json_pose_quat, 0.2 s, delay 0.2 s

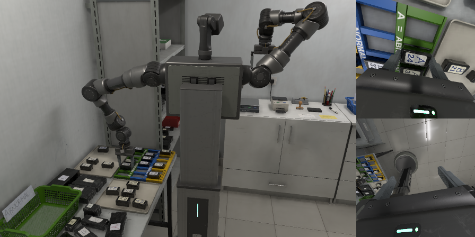R 339 -306 1389, 0 0 -100, 0 -100 0, 110. L 139 476 799, 0 0 -100, 4 100 0, 71. Base. Camera -1336 -99 1729, 91 15 -37, 16 -99 -1
{"right": {"position": [0.339, -0.306, 1.389], "rotation": [0.000, -1.000, 0.001, 0.000], "gripper": 0.110}, "left": {"position": [0.139, 0.476, 0.799], "rotation": [0.002, -0.022, -1.000, 0.000], "gripper": 0.071}, "base": [0.000, 0.000, 0.000]}

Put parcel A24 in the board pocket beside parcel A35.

{"right": {"position": [0.339, -0.307, 1.389]}, "left": {"position": [0.140, 0.477, 0.788], "gripper": 0.086}}
